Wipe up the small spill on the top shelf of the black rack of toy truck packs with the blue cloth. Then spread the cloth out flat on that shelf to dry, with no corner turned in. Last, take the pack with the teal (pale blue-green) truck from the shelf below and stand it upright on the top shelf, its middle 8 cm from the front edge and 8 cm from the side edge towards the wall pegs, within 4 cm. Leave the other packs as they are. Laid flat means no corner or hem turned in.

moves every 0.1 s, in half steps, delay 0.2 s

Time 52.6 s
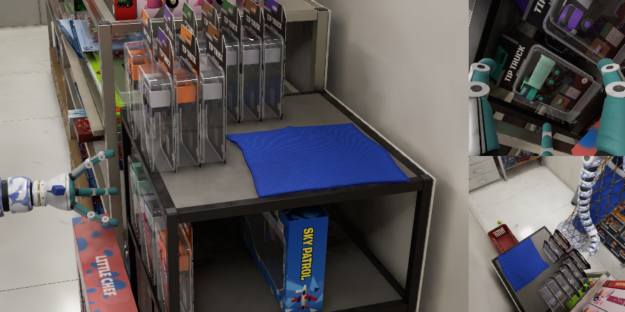C525 R433697631599500515500600500142t500411643i577544643m423545643e357681557

hold
R500504500
hold
hold
hold
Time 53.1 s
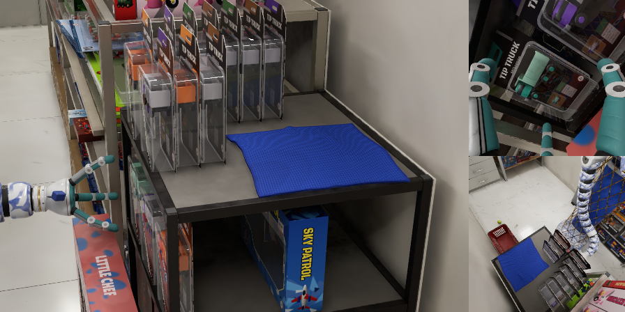C525 R433700631599500515500600500142t500411643i577544643m423545643e357685556

R502500500
R516502506500498500500
R532504513
R538504515
R536504513
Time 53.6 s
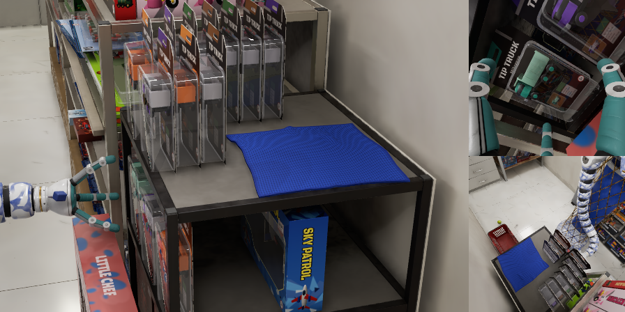C525 R435700632599499515500600500142t500411643i577544643m423545643e358685557

R526502513
R520500512
R516498508
R514498500500500502500
R514498492
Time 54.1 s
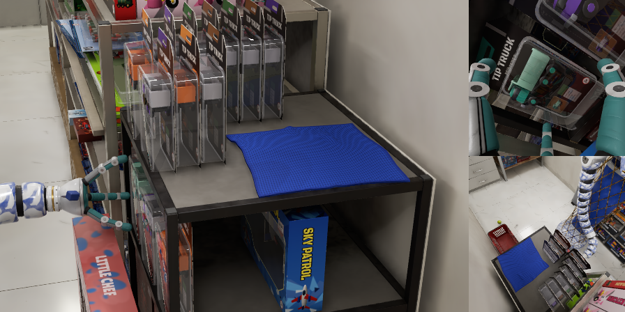C525 R440701634599499515501600500142t500411643i577544643m423545643e361684560

R514498490
R512500494500498500500
R512500500
R510502506500496500500m500499501
R510500508
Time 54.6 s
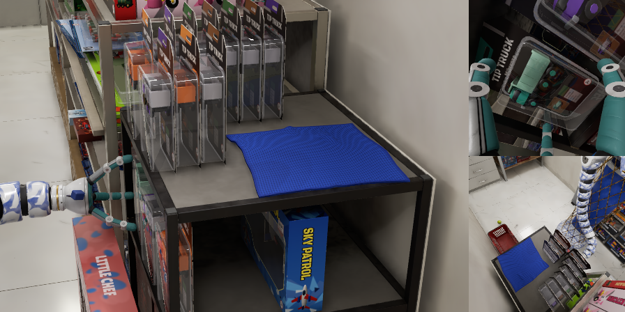C525 R443700633599500516500600500142t500411643i577544643m423545642e363685559

R514500508500496500500
R520500506500494500500
R524500505500492500500
R526500505500492500500m501499500
R526500505500492498500
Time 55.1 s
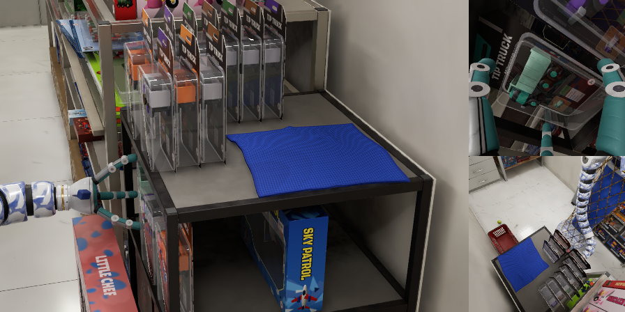C525 R446700635598501519499600500142t500411643i577544643m422544643e366685558

R526500507500492498500m502500500
hold
R510498502500496500500
hold
R502498500t500506504i493496504m504498503
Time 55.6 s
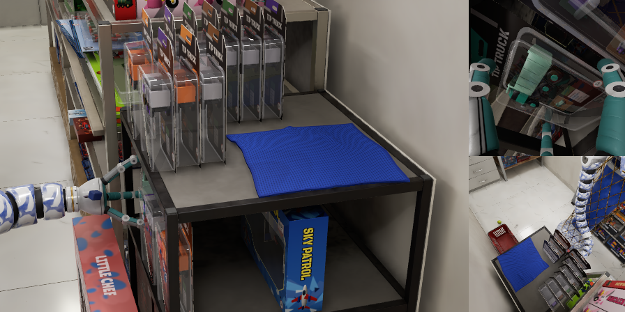C525 R451701636597500524500600500142t500411643i577544643m424544643e370686556

Rt500512504i488493503m508495504
Rt500511503i489493503m509495504
Rt500508501i489494501m509495502
Rt500496499i499500500m513493501
Rt500494499i496498502m503498502
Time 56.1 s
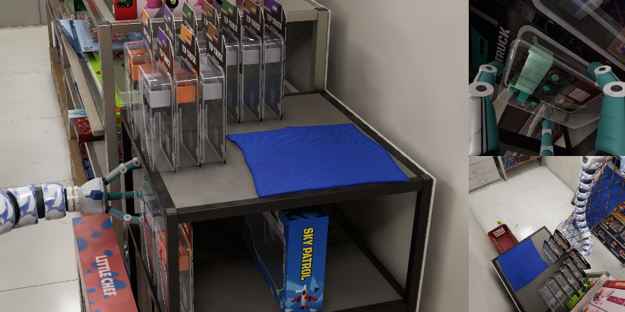C525 R451700636597500524500600500141t500421646i566538646m430540646e370686555

Rt500500501i491495503m503498503
Rt500513505i480488502m516491503
Rt500514505i480489501m519489502
Rt500511503m514492500
Rt500513502i487494500m506497499
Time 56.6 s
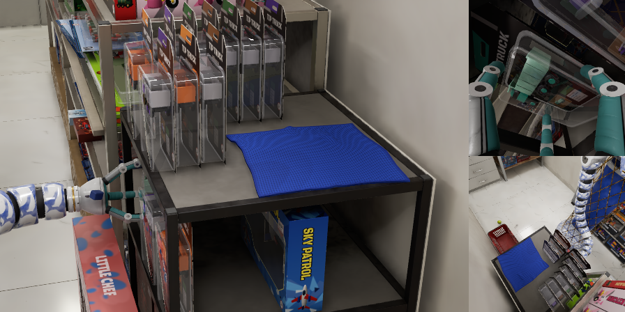C525 R451700636597500524500600500117t500423648i554530648m447531650e370686555

Rt500514501i487493499m502498499
Rt500515501i486492499m502498499
Rt500512502i487492500
Rt501508501i492495500m498500499
Rt501506501i496497500m494503499
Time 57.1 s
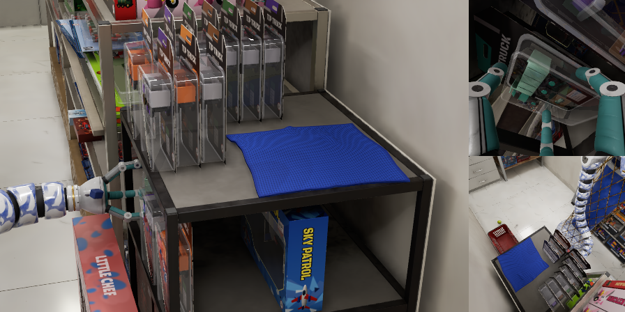C525 R451700636597500524500600499110t500425647i552528647m451527648e370686555

Rt501504501i499499500m492504499
Rt500502501i499500500m499502500
Rt500501500i499500500m503499500
Rt500500501i500501500
Rt500498500i502502500m500499500
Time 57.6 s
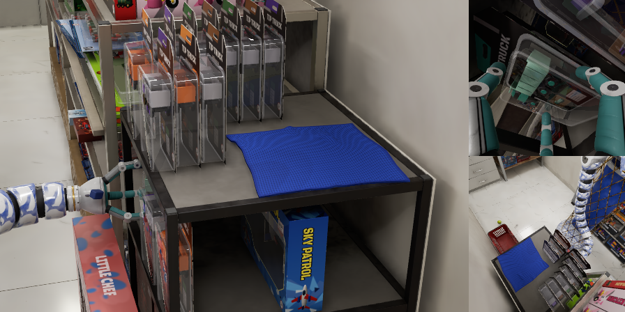C525 R451700636597500524500600500116t500423646i553527647m447530647e370686556

Rt500496500i504503501m497501501
Rt500491498i517512499m482510500
Rt500482491i525517493m473516493
Rt500483490i524516489m474516489
Rt500490493
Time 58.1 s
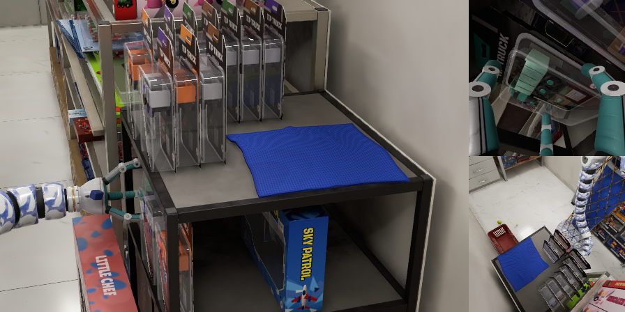C525 R451700636597500524500600500138t500414645i565535648m437535648e370686556

hold
hold
Rt500502501
hold
hold
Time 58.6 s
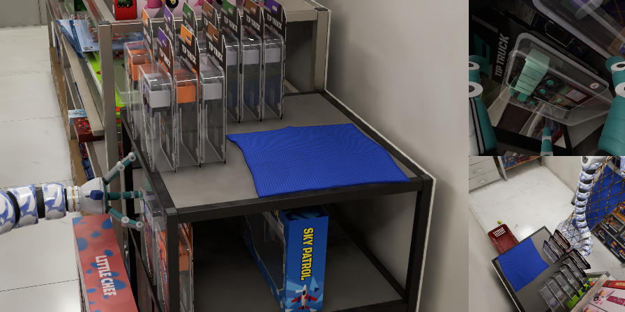C525 R451700636597500524500600500142t500401636i584548637m417548638e370686556

Rt500501500
hold
hold
R508498504500502500500
R516498508500506500500
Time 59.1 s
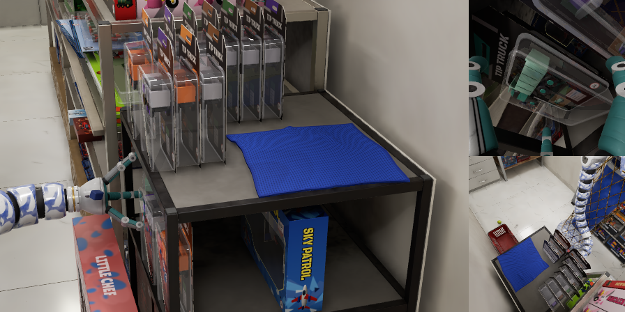C525 R451700636597500524500600500142t500403637i584548637m416548638e370686556

R520500514500508500500
R518502516498510500500
R516502514498510500500
R516498514500510500500
R512496510
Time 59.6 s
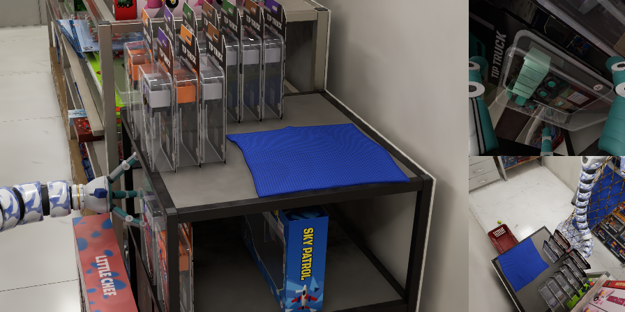C525 R454701638598500520500600500142t500403637i584548637m416548638e371684560

hold
hold
hold
hold
hold
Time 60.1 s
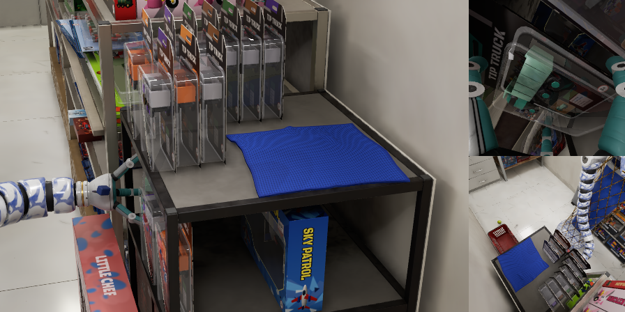C525 R456700640599500516500600500142t500403637i584548637m416548638e372682566

hold
R498500502
hold
hold
hold
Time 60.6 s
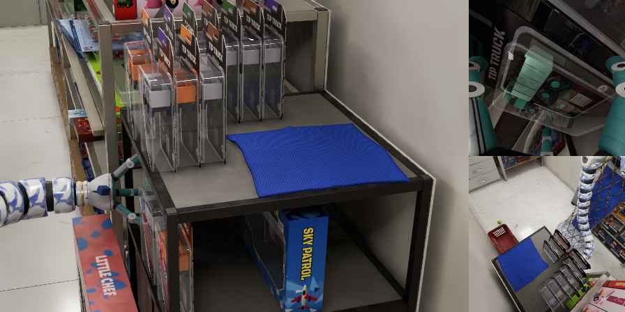C525 R456700640599500516500600500142t500403637i584548637m416548638e372682566

hold
R502500502500506500500t500498499i501501499m498501499
R506500502500512500500
R508500504500518500500m499501499
R508498502500520500500
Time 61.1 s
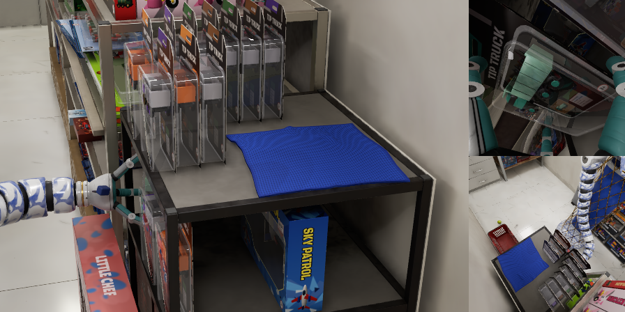C525 R456701640599500515500600500142t500402637i584548637m415549637e371681567

R506496500500518500500m500500499
hold
hold
Rt500508505i495497504m505497504
Rt500514509i490494508m510495508
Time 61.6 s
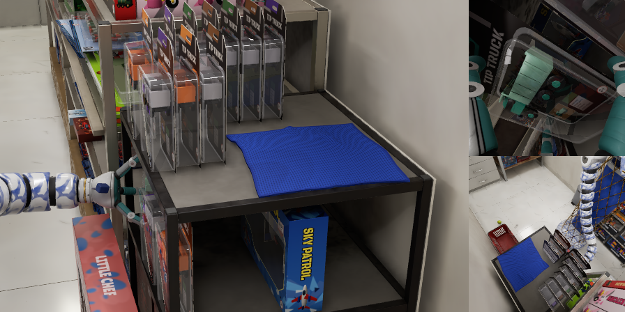C525 R457701640600500504500600500142t500401636i585549636m415549636e370676577

Rt500513508i490494508m510495508
Rt500510506i490494507m497502498
Rt500508503i489494504
Rt500498498i498499501m505497503
Rt500499499i495498502m513492508
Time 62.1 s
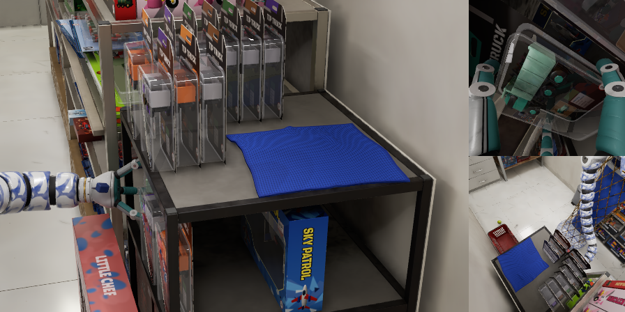C525 R457700640600500504500600500142t500416646i575543644m419547640e370675578

Rt500504501i492495503m519489509
Rt500507502i486493505m518490507
hold
hold
hold
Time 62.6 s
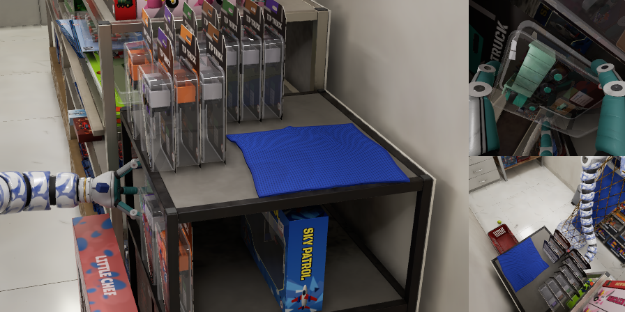C525 R457701640600500504500600500142t500419645i571539646m426541644e370675578

hold
Rm514495505
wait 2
R490500494500490500500i487496504
R480502492500480500500
R470504483500470500500
R464504479500466498500
R459502475500464498500t500505502i487497504
R457504473500462498500m514496505e497552372
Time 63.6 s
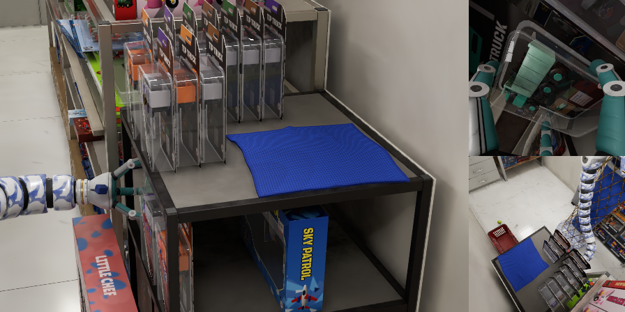C525 R455701639599500512500600500142t500418645i571538646m426541644e370680569

R461500475502466498500
R472502481502476498500
hold
R494502496
hold
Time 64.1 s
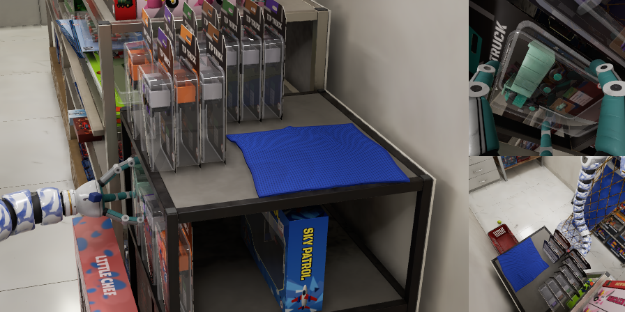C525 R448701636594500534500600500142t500418645i571538646m425541644e370689547

hold
R484502494500496498500
R468504487502494496500
R456504483502492494500
R452504483502492494500t500506502i487499504
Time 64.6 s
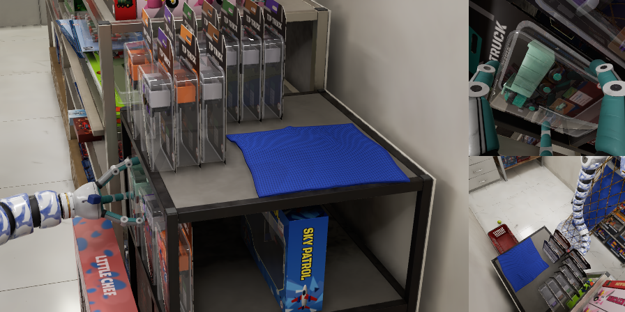C525 R446701635593499537502600500142t500418645i571538646m425541644e370690543

R456506485504492492500
R462506487504494490500
R466508489506496486500
R470506489506498484500
R474492491506500486500
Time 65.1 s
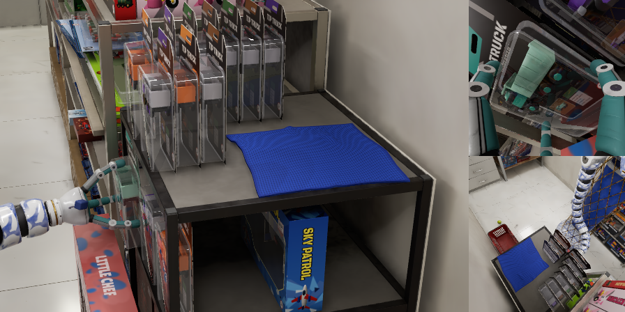C525 R439701632591494542506600501142t500418645i571538646m426541644e368693538

R480474494504500490500
R486450496i487497504
R490432496t500504502
R486410492500500500500
R480394488500500504500
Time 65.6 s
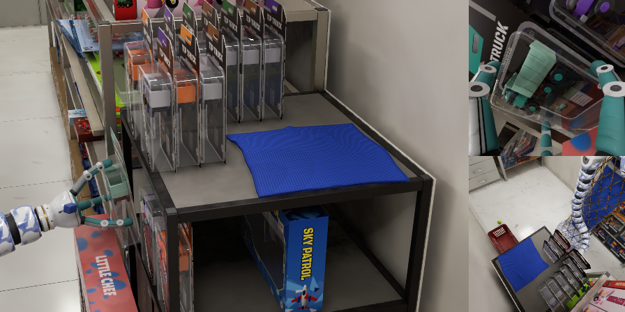C525 R434697630589485543515599504142t500419645i570540646m425541644e367694535

R472382481498500508500
R473384477498500508500i488496504m515495505
R480412480
hold
R494480496
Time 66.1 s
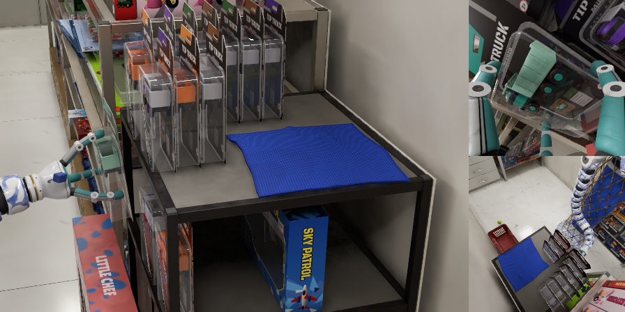C525 R430679628590489543511599503142t500419646i570540646m425541644e363690532

hold
Ri488495504
hold
R500498502
hold
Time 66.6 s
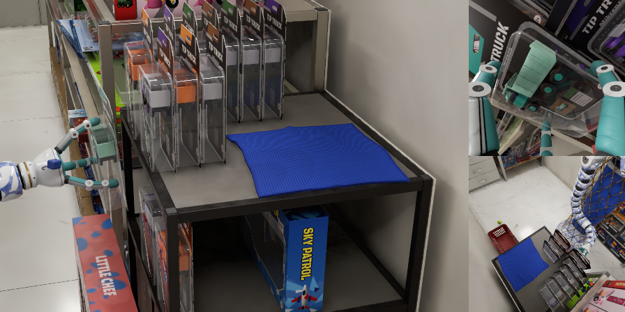C525 R429673626590490543510599503142t500419646i570540646m425541644e361688530

Rm515495505
R500500504t500504501
hold
hold
Ri487496504
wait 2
R498498500m515496505
R498490500e494488502
R498480500e494478502
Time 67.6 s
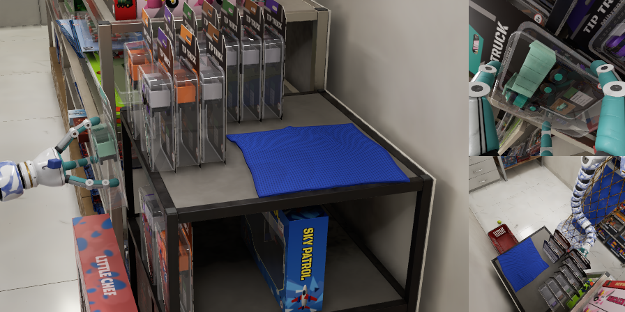C525 R429673627590489543510599503142t500419646i571539646m426541644e361688531

R500466500e496464502
R500454500e500454502
R500442500e500444502
R498432500e498438502
R498428500e498436502
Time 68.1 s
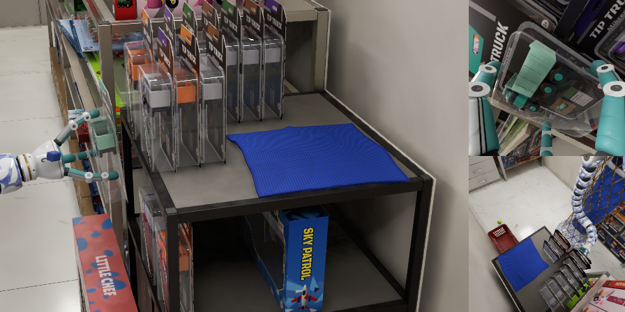C525 R429666627590489543510599503142t500419646i571540646m426542644e361681531

R498430500e500436502
R500432502e500436502
R500436502e500438502
R500438502e500438502
R498438500e500438502
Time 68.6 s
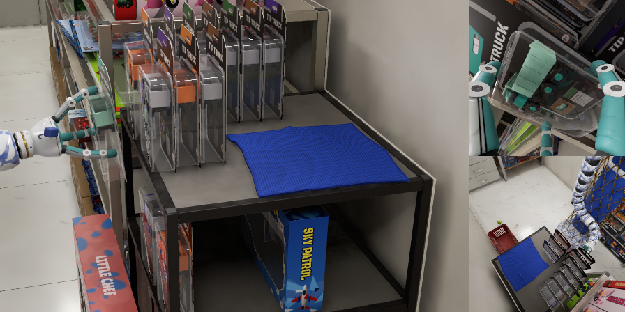C525 R429654627590490543510599503142t500419646i571540646m426542644e360671531

R498438500e500438500
R498438500e500438500
R500438500i487497504e502438502
R500438500e502438502
R500436500e500438502
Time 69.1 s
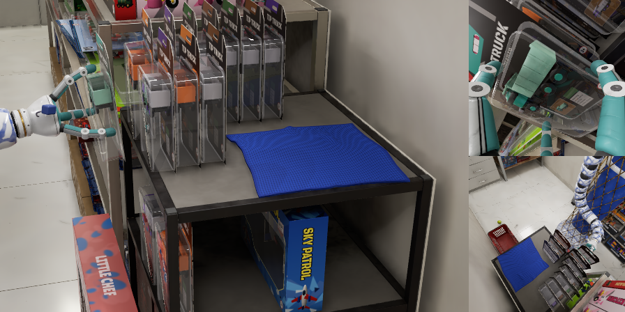C525 R429641627590489543510599503142t500419646i571540646m426542644e360659531

R498438500e500438502
R498438500e500438502
R500438500e500438502
R500438502e500438502
R500438502e500438502
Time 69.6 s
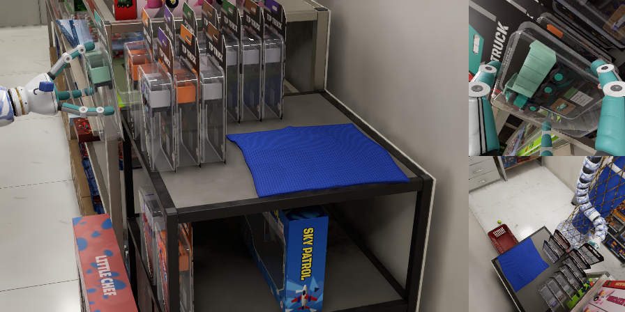C525 R429629627590489543510599503142t500419646i571540646m426542644e360647531

R498440500e502440502
R498446500e502442500
R498458500e502448500
R500470500e502464500
Re502480500
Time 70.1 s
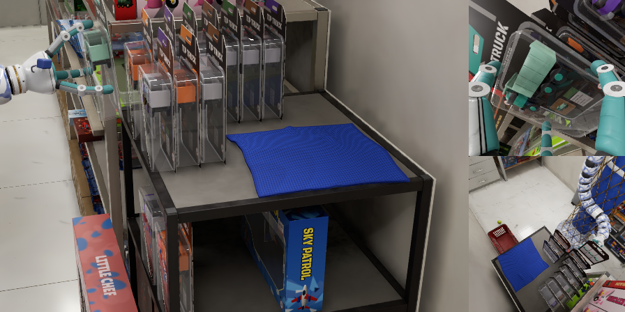C525 R429617627590489543510599503142t500419646i571540646m426542644e360633531

hold
hold
hold
R498498494
R503496460500502504500
R506496420498502506500
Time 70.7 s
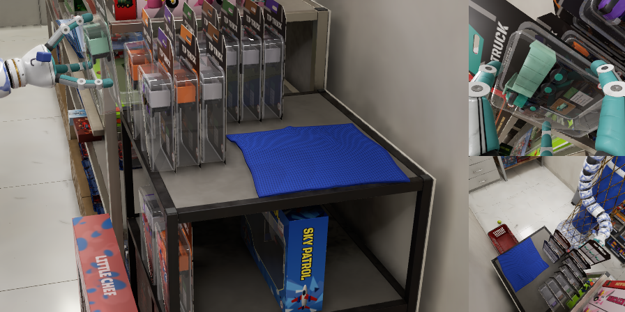C525 R429615627590489543510599503142t500419646i571540646m426542644e361630531

R511496386498502508500
R513498370498504506500
R517498366498504506500m516496505
R521500366498504506500
R525504367
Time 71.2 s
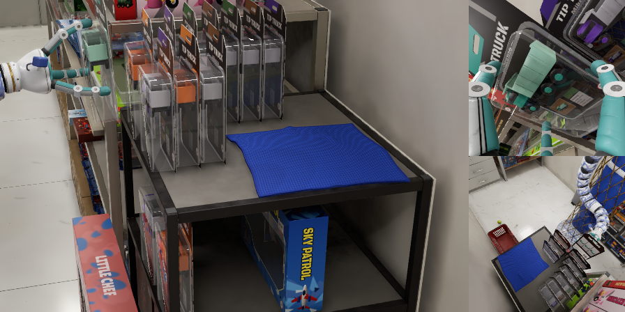C525 R430615612590494543506600502142t500419646i571540646m426542644e359631517

R531510367498500504500t500503501
R535514369500498502500
R541518369500496502500e519490360
R543520373500496502500e521488362
R545522377500496502500e519484366
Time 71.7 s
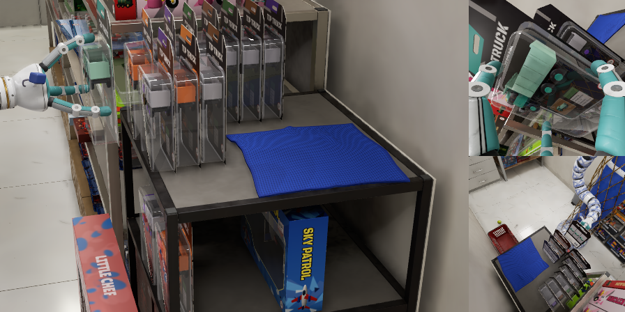C525 R436617584590498543502600500142t500420646i571540646m426542644e362630486

R547522389498496502500
R548518403500496502500
R550512421500496502500i486497504e528482413
R551508437500496500500e548482423
R551506451500494500500e570478432
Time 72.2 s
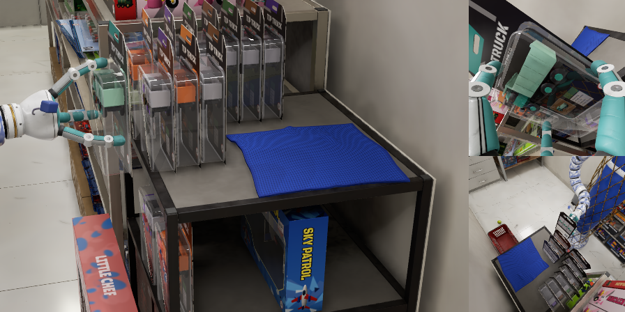C525 R444620563589500546500600500142t500420646i571540646m426542644e365627467

R549508459498494500500e580472434
R551508465498494500500e581464442
R553506473498494500500e579458452
R557504477500494500500e575454460
R558504479500494500500m515495505e569450464
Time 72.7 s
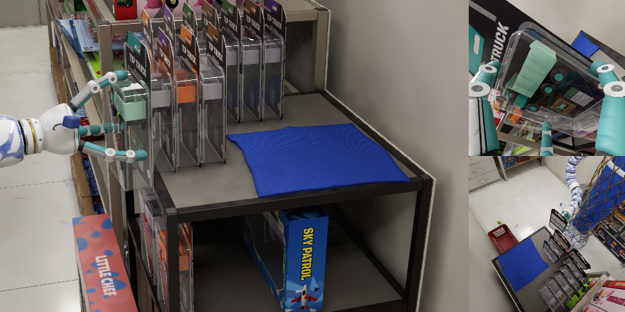C525 R456622552587500550500600500142t500420646i571540646m426542644e381621451

R564504483500494500500e561454473
R578506490500494500500e554466487
R590508502500494500500e546486505
R596512516
R589518526i486496505
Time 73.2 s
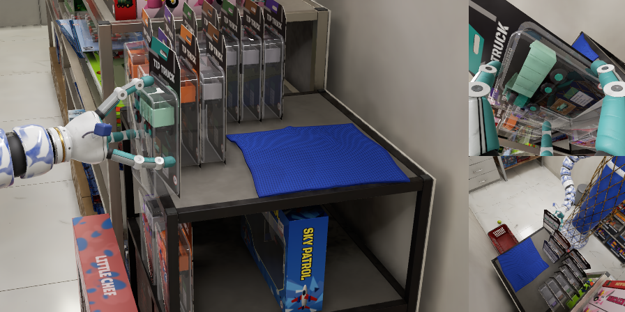C525 R467623549584500554500600500142t500420646i570540646m426542644e391614447

R583520532498498502500
R567522534
R543526525
R524526515t501502501
R508516510t501502501
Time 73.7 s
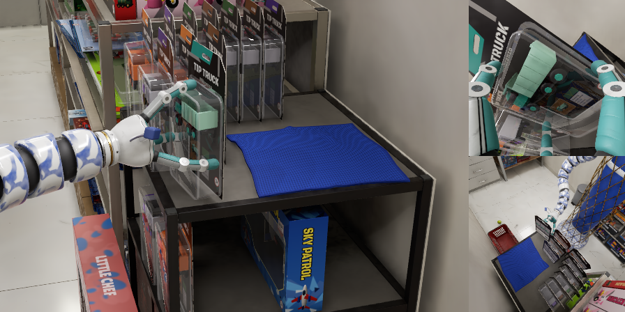C525 R485627554583501556499600500142t500420646i571540646m426542644e402617454

R500508506t501503501
Rt501503501
Rt501504501i485498504
Rt501504501
Rt501504502
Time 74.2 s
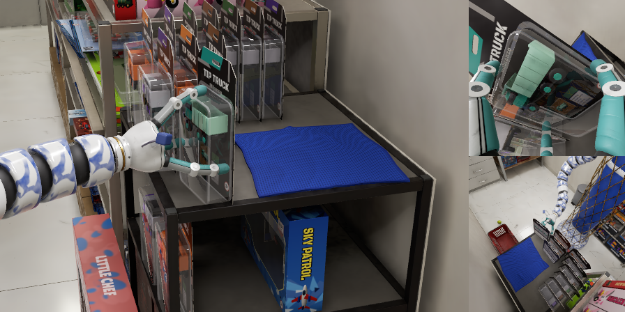C525 R487630555583501556499600499142t500418645i571538646m426541644e403618456

Rt500502501i492499502m508498503
Rt500501500i499500500m501500500
Rt500498500i502501500m498501500
Rt500496499i503503499m497502499
Rt500492497i507506497m495504497
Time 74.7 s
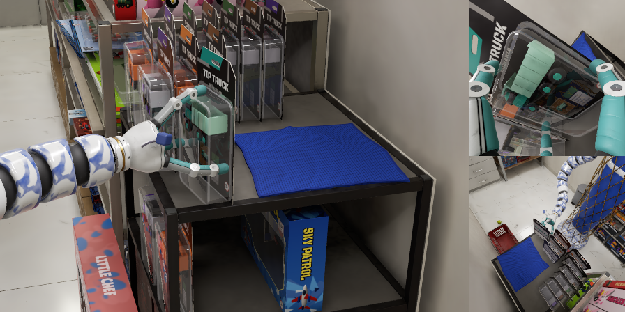C525 R487630555583501556499600499142t500417645i572538646m424542643e403618456

Rt500493496i506507496m496504497
Rt500496497i505506496m499503498
Rt500500499i501502498m501501500
Rt500501501i499500500m502499501
hold
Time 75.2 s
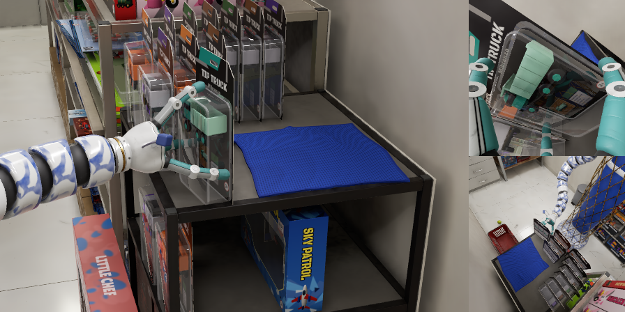C525 R487630555583501556499600499142t500409641i579545641m420546641e403618456

R492498498
R478498490
R462498481
R453496477
R443496469e459492463
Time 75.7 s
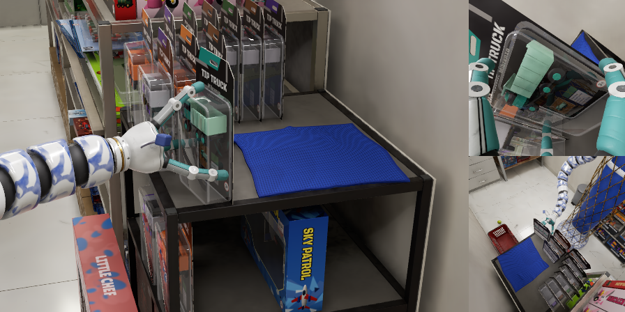C525 R486630554583501556499600499142t500410642i578545642m422545642e401618454

R427496458e449486451
R411498446e435482439
R397496442e432478432
R405496450
R435496467
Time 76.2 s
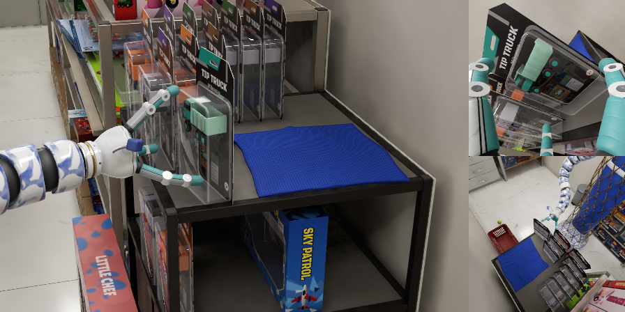C525 R473629546583502555499600499142t500410642i578545642m422545642e391615444

R468498483
hold
hold
hold
R492498518500502500500
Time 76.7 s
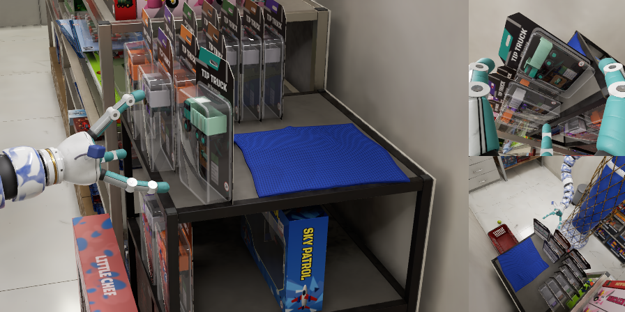C525 R463629540583501556499600499142t500410642i578545642m422545642e386613439

R483498536500504500500
R475500551500506500500
R471500555500508500500
R471502557500510500500e485548562
R469502561500510500500e480546568
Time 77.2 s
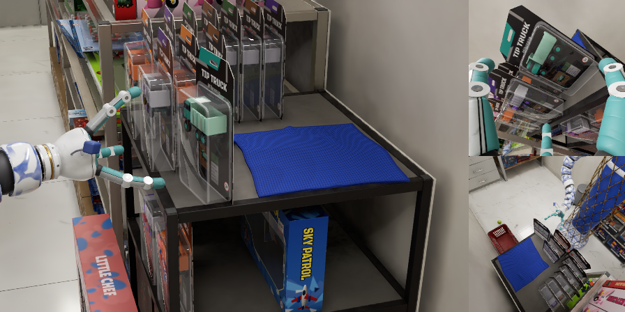C525 R460629545584501554499600500142t500410642i578545642m422545642e386616443

R467502565500510500500e476544573
R464500567500510500500e476538579
R462500575500512500500e472536591
R456502587498512500500
R452502599498514500500
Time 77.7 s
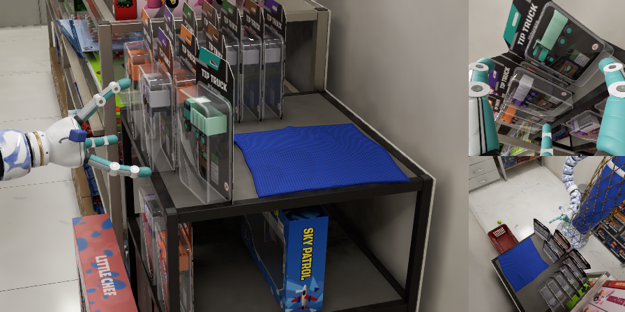C525 R454629558588500548499600500142t500410642i578545642m422545642e382626459

R447500613500516500500
R449500619500518500500
R451500623500518500500
R455502621500516502500
R459498623500516502500e468508655
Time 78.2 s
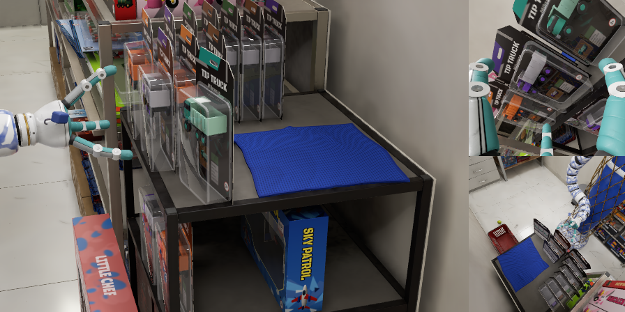C525 R446629576592500539500600500142t500410642i578545642m422545642e376632480

R465500623500514502500e469502653
R469500621498516502500
R473498623500514502500
R475500619498514502500
R475500617500514502500
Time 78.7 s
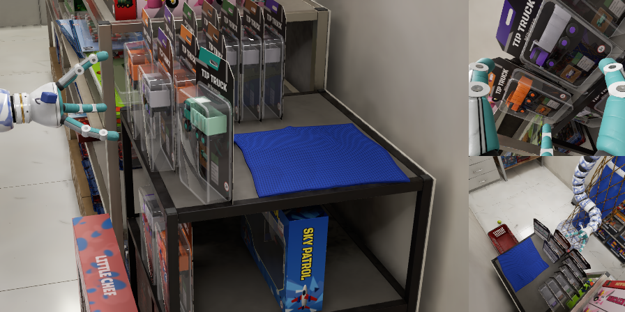C525 R438629602596500527500600500142t500410642i578545642m422545642e367634517

R477498616500514502500
R477500612500514502500
R480498608500512500500
R482498590500510500500
hold
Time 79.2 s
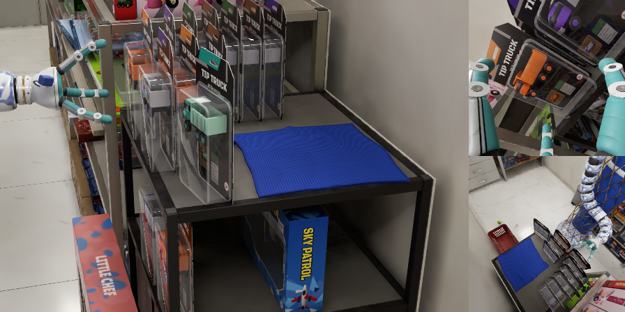C525 R434629624598500517500600500142t500410642i578545642m422545642e361628546

R493498528
R498500508
hold
hold
hold
